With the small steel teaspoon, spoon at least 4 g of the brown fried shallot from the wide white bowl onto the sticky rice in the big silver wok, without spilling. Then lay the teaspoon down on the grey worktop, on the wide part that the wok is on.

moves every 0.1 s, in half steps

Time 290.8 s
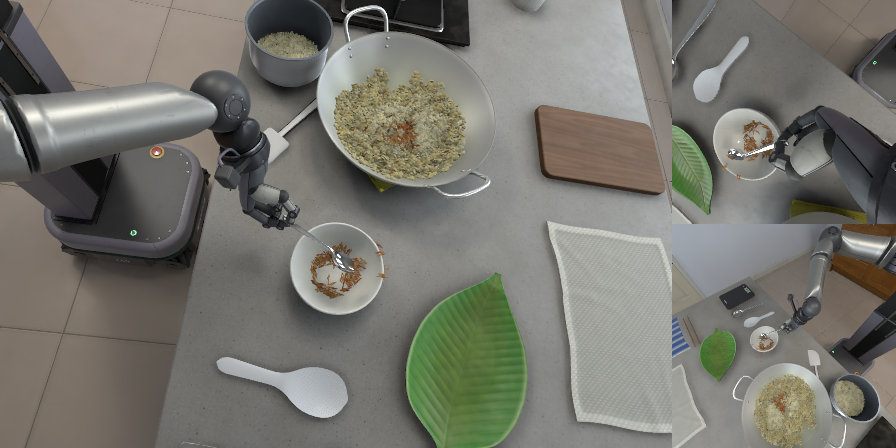C567 R506641304583539461454589491000t516533591i516543592m506537553r492537547e421579293

R504482500484500544500
R504484498484496544500
R505486496485492543500
R505486493486488545500
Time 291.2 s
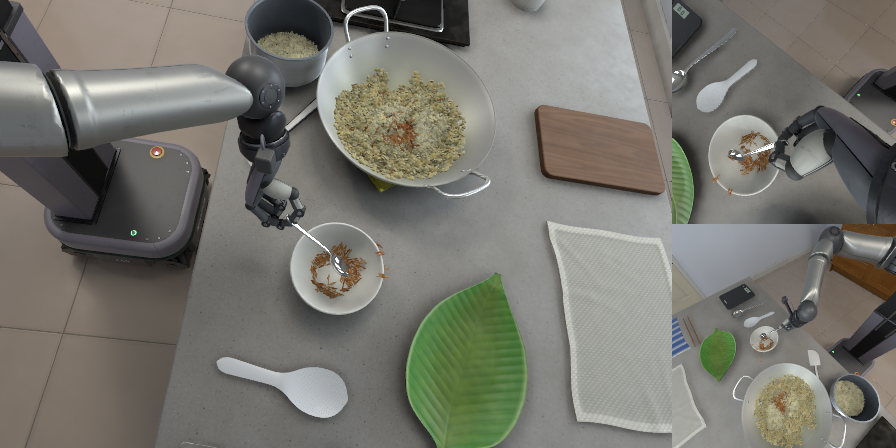C567 R507639303572555458434574483000t516533591i516543592m506537553r492537547e429576298

R506486495486486545500
R509488496486486545500
R509490496484486544500
R511490495484488544500
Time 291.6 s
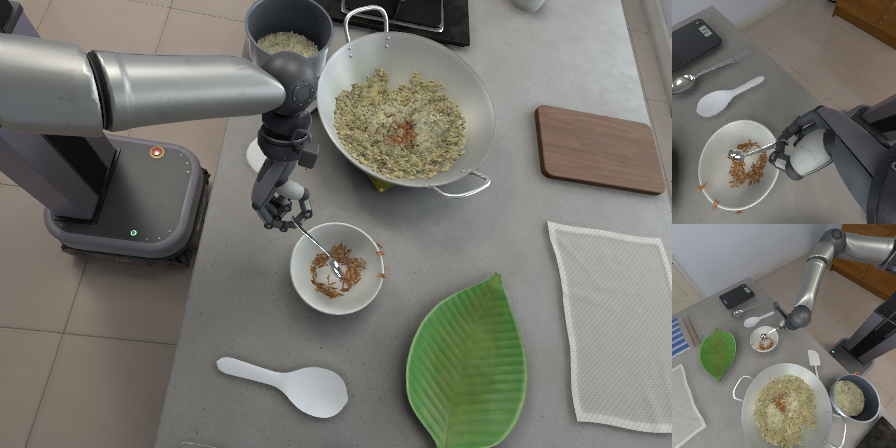C567 R508638302558569458419551471000t516533591i516543592m506537553r492537547e436574304

R512492497484488544500
R513492498485488543500
R512492501489488537500
R510494502491490531500
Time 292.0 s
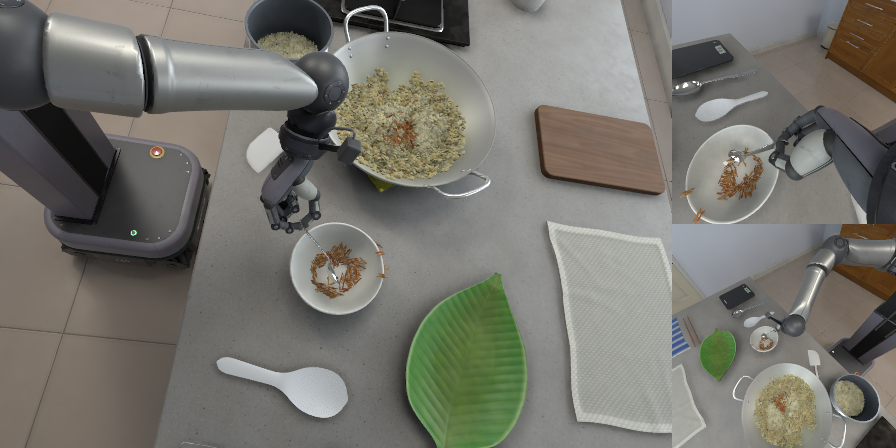C567 R510637301544578456412528462000t516533591i516543592m506537553r492537547e443574312

hold
hold
hold
R498498501498500501500
hold
